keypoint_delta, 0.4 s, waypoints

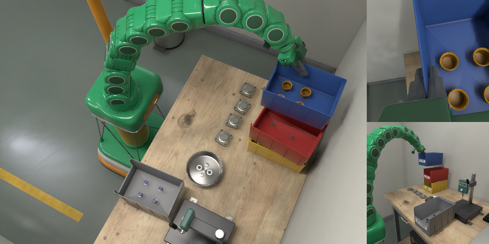R 334 1144 678, 56 77 -31, -46 -2 -89, 7. Camera 2417, -7 91 40, 100 8 0

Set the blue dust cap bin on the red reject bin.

R473508434497500494505500506
